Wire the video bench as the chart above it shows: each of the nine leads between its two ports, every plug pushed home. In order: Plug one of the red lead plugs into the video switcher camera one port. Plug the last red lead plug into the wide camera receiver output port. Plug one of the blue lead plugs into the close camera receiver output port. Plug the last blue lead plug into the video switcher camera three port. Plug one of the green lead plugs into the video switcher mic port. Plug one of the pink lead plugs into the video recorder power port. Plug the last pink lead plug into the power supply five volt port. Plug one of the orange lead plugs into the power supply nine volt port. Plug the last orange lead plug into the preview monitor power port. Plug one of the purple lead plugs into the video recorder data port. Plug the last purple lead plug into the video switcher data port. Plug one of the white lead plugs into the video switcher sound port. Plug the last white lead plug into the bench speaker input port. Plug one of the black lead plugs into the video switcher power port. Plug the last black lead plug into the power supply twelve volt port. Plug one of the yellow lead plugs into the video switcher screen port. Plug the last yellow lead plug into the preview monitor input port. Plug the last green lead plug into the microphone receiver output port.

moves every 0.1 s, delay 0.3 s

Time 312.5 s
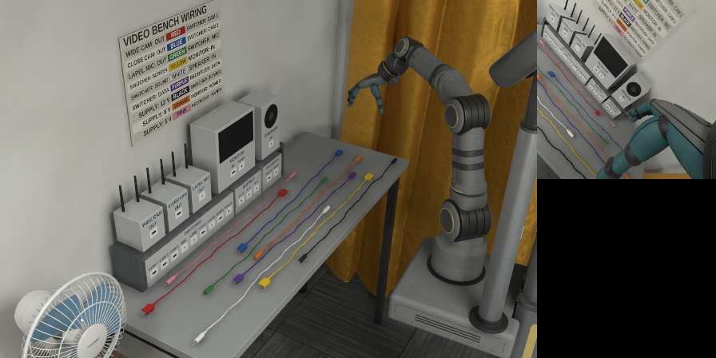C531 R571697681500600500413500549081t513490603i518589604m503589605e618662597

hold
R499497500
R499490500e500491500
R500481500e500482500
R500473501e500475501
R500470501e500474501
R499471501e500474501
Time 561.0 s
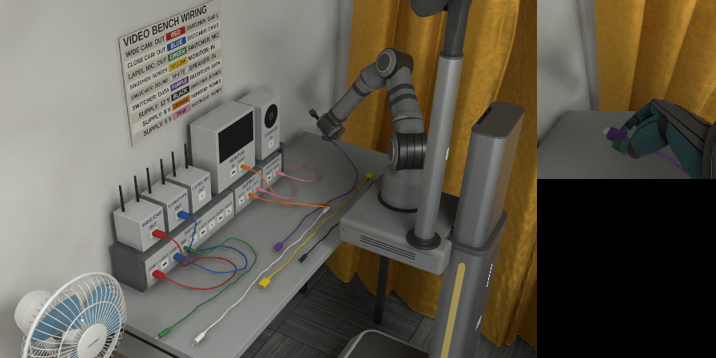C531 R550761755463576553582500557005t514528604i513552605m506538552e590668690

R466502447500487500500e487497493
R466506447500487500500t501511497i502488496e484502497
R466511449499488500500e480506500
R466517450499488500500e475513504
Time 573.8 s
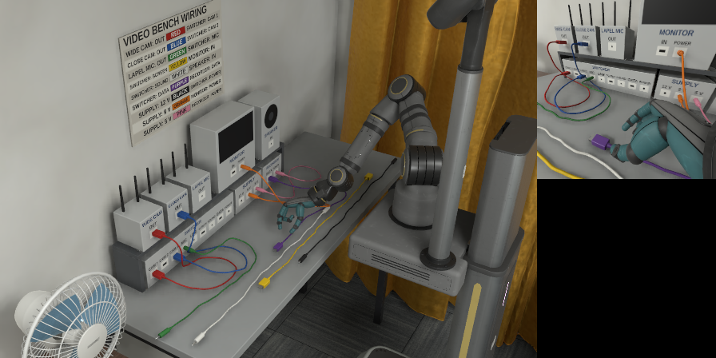C531 R512777639466576445415500553016t512520604i513559605m506537562e599686680

R495512493
R497511496
R498508498
R499505499
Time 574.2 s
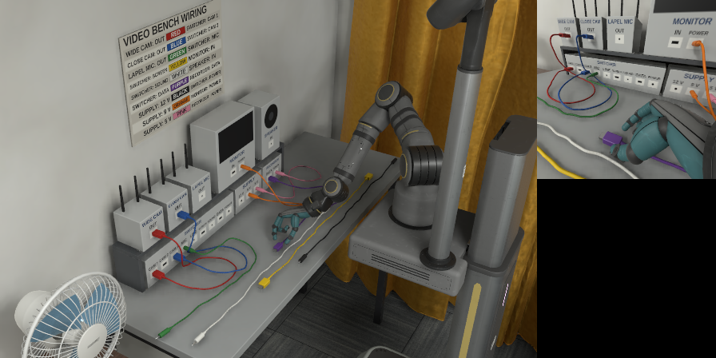C531 R509782634466576445415500553016t512520604i513559605m506537562e590691681

hold
hold
Rt500502500i500498500
Rt499504500i500496500
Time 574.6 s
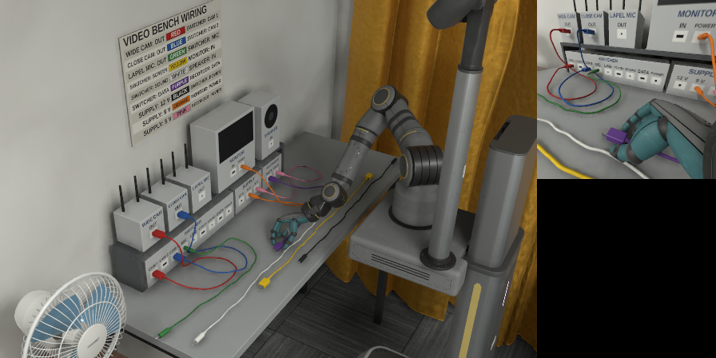C531 R508785633466576445415500553016t513520604i513559605m506537562e588694682

hold
Rt499504500i500496500
Rt499504500i500496500
Rt499504500i500495500
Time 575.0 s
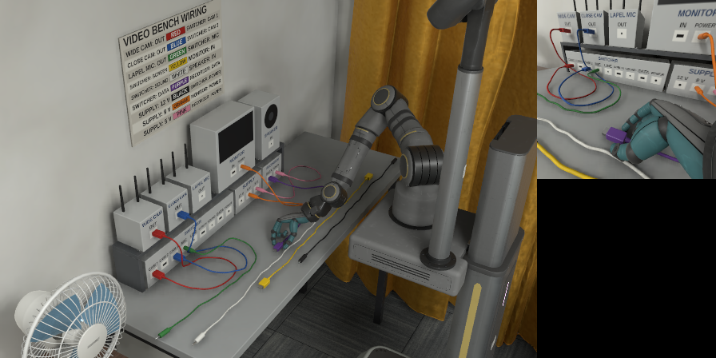C531 R508785633466577445415500553014t513521604i513558605m506537562e588694682

Rt499505500i500495500
Rt499505500i500495500
Rt499501500
R500502499t500505498i501494498
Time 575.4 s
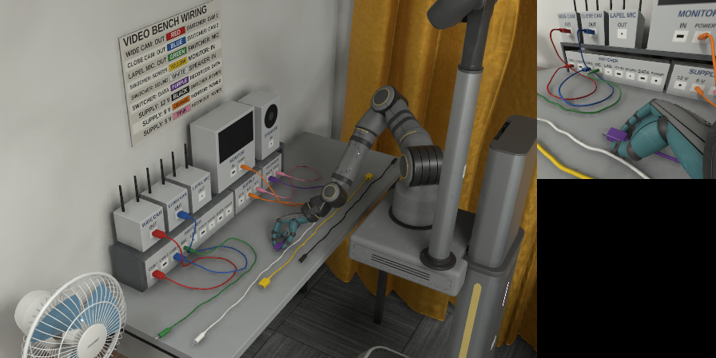C531 R508785633466576445415500553009t514524605i513554605m506537562e588694682

Rt500509497i502490497m500500498
Rt500513495i502487495m500500497
Rt500515495i502486495
R500500500t501521492i503479491m500500497
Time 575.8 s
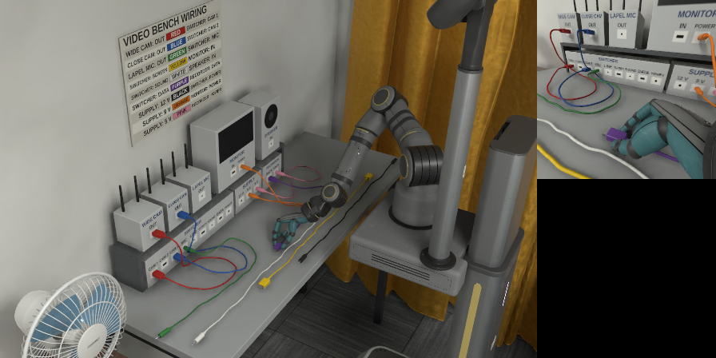C531 R508785633466576445415500553006t514526605i513552606m506537562e588695682

R500497500t502523491i504477490
R500492500i503477489m500500497
R500486500t502517494i501482493
R498480501500501500500t501511497i501490497m500500498
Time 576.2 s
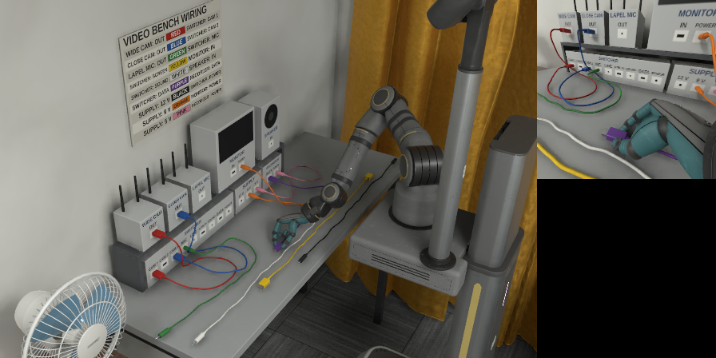C531 R508786633466576445415500553004t514528604i516551606m506537558e588695682

R495475503500502500500m500500498
R487472508500506500500m500500498
R479472513500510500500i502489496m500500498
R468473518500515500500
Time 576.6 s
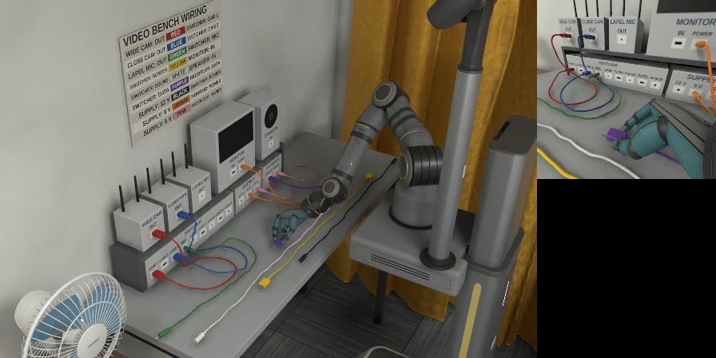C531 R508780633466577446416500554005t513527604i513552606m506537555e589690681

R461475522500519500500
R457477524500521500500e474481479
R456478525501522501500t502514495i502487495m500501499
R460481522501523501500t502516494i502485494
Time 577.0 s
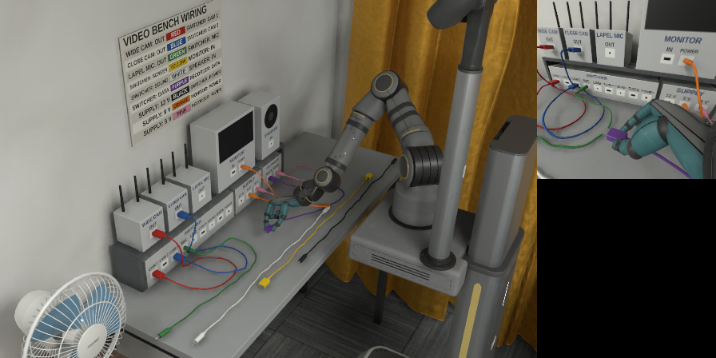C531 R499771638459577450423501564005t513527605i513552605m506537553e586681676

R466484519501523500500t502518493i503482493
R475489513500523500500t502520492i503480492
R484493509500523500500t502522491i504478491
R491496505500523500500t503523491i505477490
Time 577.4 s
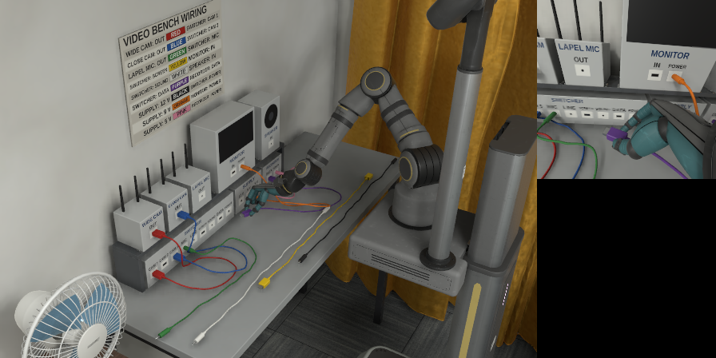C531 R484764647447577463443500582005t513528604i513552605m506538552e577674668

R494498502501523500500
R495499500501523500500t502521492i504479491
R495500500500522500500t502522491i504478490
R496501500500522500500t502519493i504480492
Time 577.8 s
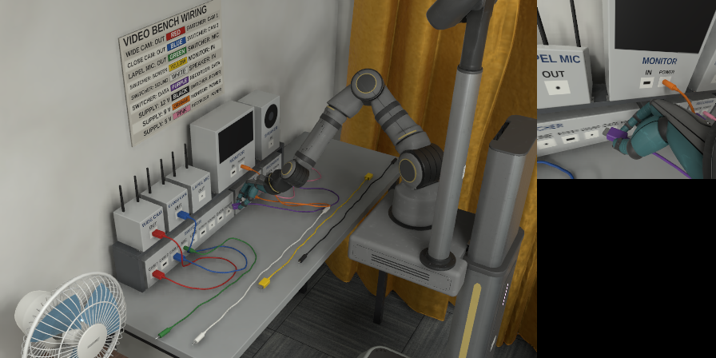C531 R478761650439576479468500595004t514528604i513551605m506538552e569673662

R497502500500522500500t502518493i503481492e479515490
R499504498500523499500t501511496i501488496
R501507496500523499500t501510497i502489497
R503511494500523500500
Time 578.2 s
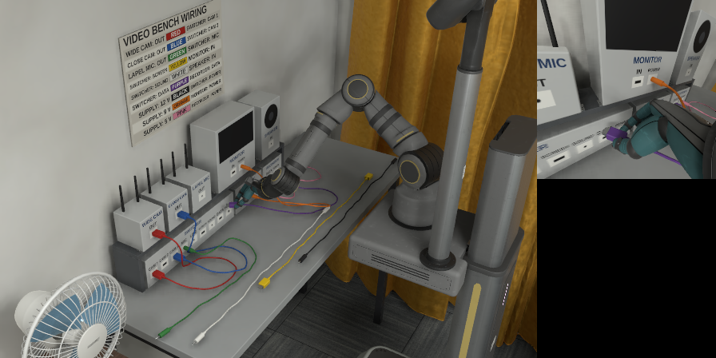C531 R476761651436576496495500600004t514528604i513551605m506538552e561675657

R505514493501522500500
R506515493501522500500
R506515493500522500500
R503516496500519500500
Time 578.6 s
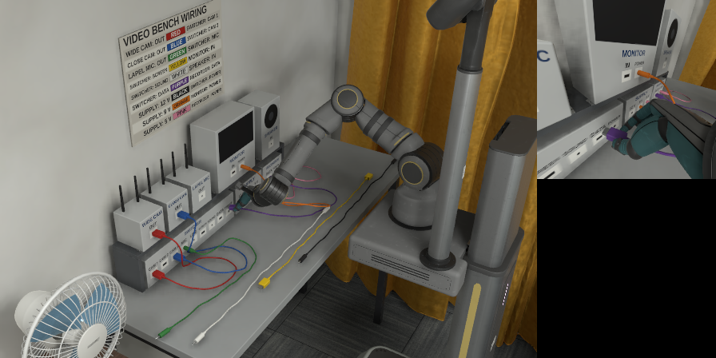C531 R477764650437577514522500597005t514527604i513552606m506538552e554681653

R499517499500516500500
R493518503500511500500
R489518506500507500500
R487515509
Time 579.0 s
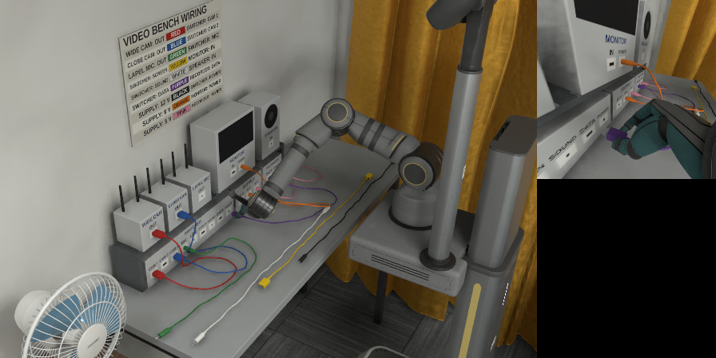C531 R478770648443577529546500589005t514527604i513552606m506538552e547689648

R488511509
R491506507
R494503504
R497501503
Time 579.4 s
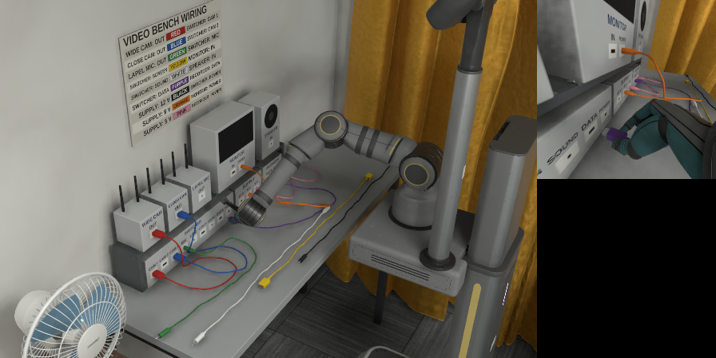C531 R475776650446577535553500585005t514527604i513552606m506538552e543697645

hold
hold
hold
R499499501
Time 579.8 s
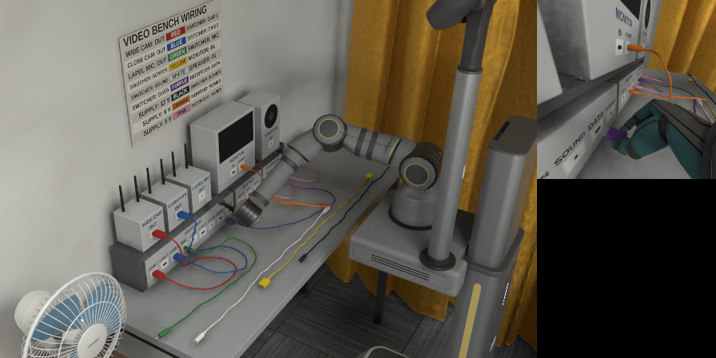C531 R472777652446577534553500585005t514527604i513552606m506538552e542699644

R497499501499501499500
R495499502499502499500
R495499502
R495499503
R495499503
R496500503
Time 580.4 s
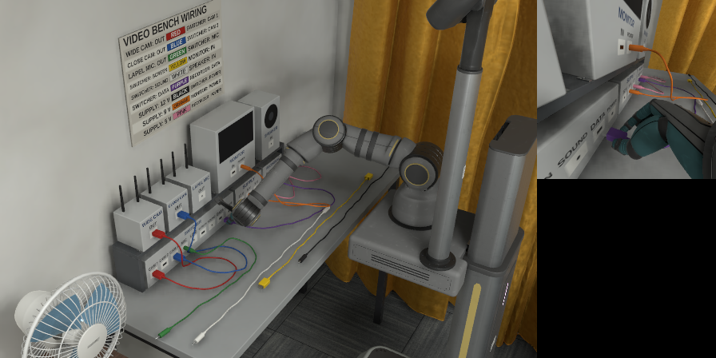C531 R471777652447577534554500584005t514527604i513552606m506538552e542700643

R497500503
R498500503
Rt502513496i502486495
Rt503515495i503484494
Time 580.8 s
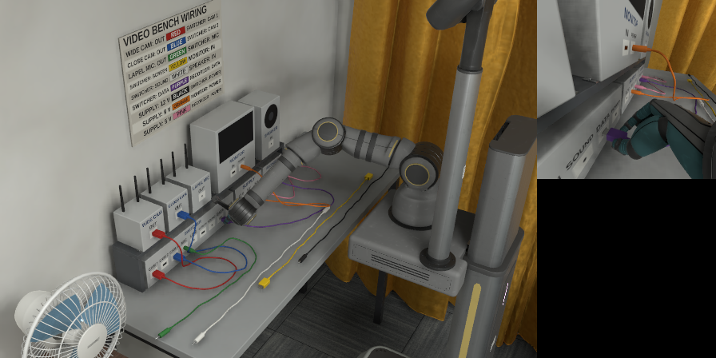C531 R470777653447578535555500584005t514527604i513552606m506538552e541701643

Rt503518494i503482493
Rt503520492i503480491
Rt504525489i504475488
R498499501499501500500t505529486i504470484
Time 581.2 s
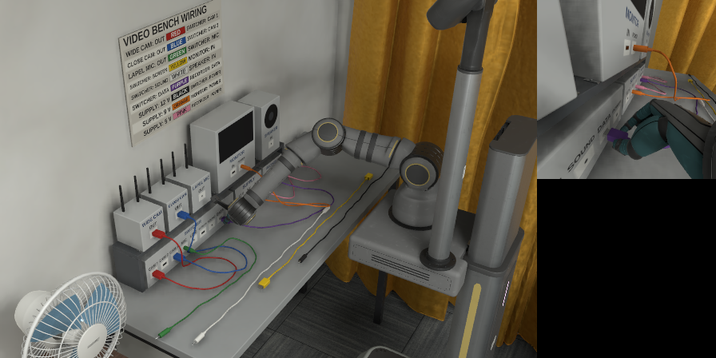C531 R469777653447578535555500584005t513527604i513551606m506538552e541701642

R496499501499502500500i501470483
R496500501500503500500
R495500502500504500500
R494500502500505500500
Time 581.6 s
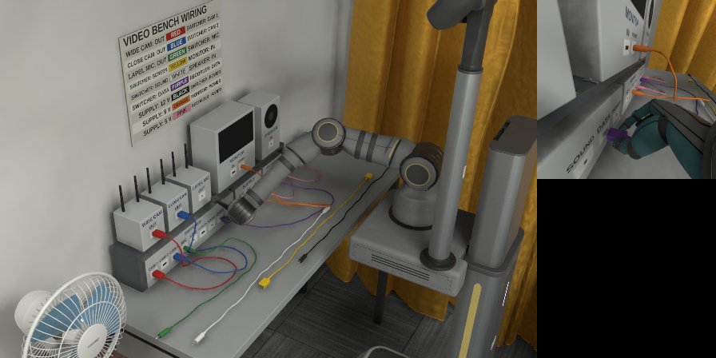C531 R469777653447578535555500583004t513528604i515551606m506538552e541701642

R493500502500505500500
R493500503
R493500504500502501500
R493500505
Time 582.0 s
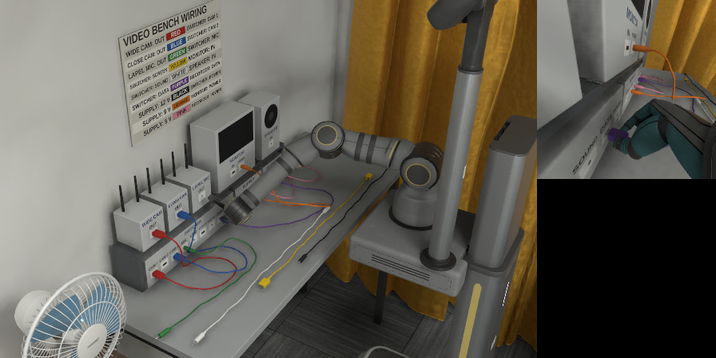C531 R468777653449578537559500581004t513529604i513551605m506538552e540703641

R493501505
hold
R495500503
Rt508528486i506470484
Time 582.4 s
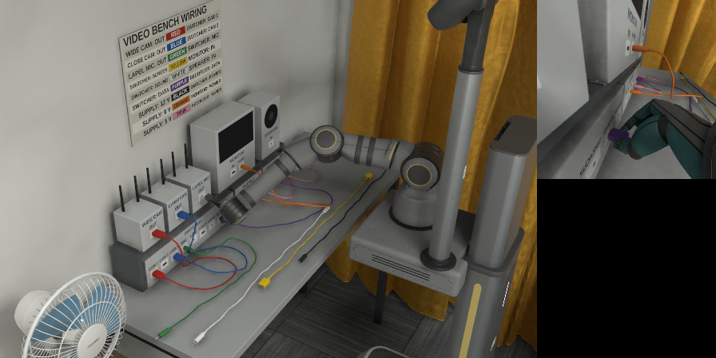C531 R467777653451578539562500579003t512529604i513552605m506538552e539705639

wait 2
R496500503
R497500502t507521491i505476489
R498500502t502507498i501491498
R499500501500500500500t500499500i500501500
R500500501t500499500
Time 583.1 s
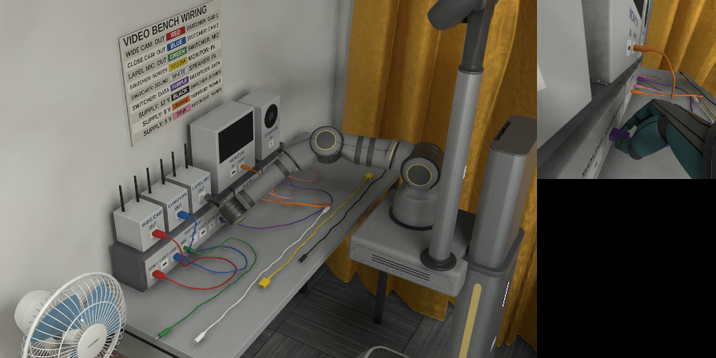C531 R467777654451578539562500579003t511530603i513553605m506538552e539705639

R502500500i500499500
R503499499i500499500
R504497498t500497500i500502500
R506492497t501492500i501505499m500500502
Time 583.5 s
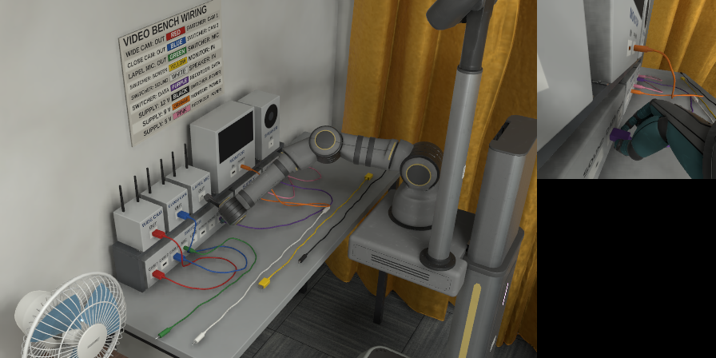C531 R467777654451578539562500579006t511528604i512555606m506538552e539705639

R508487496t501492501i500505499m500499506
R510481495i500502500m499500506e505484508
R513478493t501498500m499500505e506483510
R516476491i500499500m500499504
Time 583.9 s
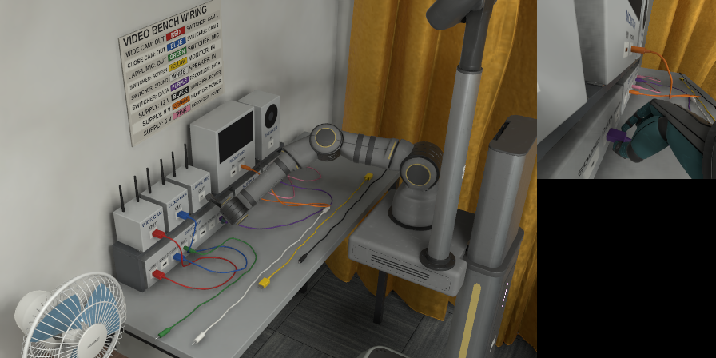C531 R468776653451578539562500579012t512523604i513558605m506538554e540704639

R518477489m500500502
R520480489m500500502
R519483489i500499500
R516488492
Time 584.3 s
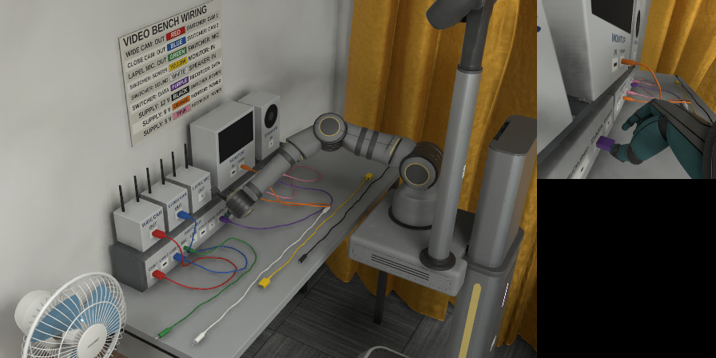C531 R473768650450578539562500579016t513520604i513559606m505537560e542698643

R511492494m500500501
R506496497
hold
hold
